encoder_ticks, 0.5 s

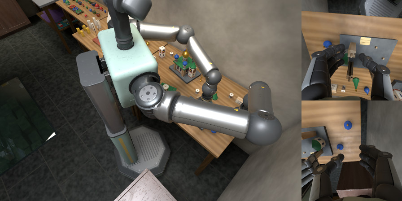R joints 105 49 -125 100 -65 6 -152, 524 -322 972, 0 0 -100, 36 -93 0, 39, tips 0 -29 145, 23 27 147, 0 28 147, -23 28 146. L joints 83 -13 -105 77 -71 -3 113, 419 -170 917, -1 -7 -100, -38 92 -6, 37, tips 0 28 145, 23 -26 146, 0 -27 146, -23 -26 146. Torso joints 835. Base. Camera -33 -574 1865, 16 54 -82, 93 -36 -5
3247,2604,623,3187,1311,2112,319,39,0,-29,145,23,27,147,0,28,147,-23,28,146,2993,1898,850,2924,1243,2013,3330,37,0,28,145,23,-26,146,0,-27,146,-23,-26,146,835,0,0,2048

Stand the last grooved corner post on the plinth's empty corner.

3243,2603,622,3185,1315,2110,319,39,0,-29,145,23,27,146,0,28,147,-23,28,146,3070,2011,834,2984,1257,2073,3368,49,0,34,145,23,-32,146,0,-33,147,-23,-32,146,839,0,0,2048
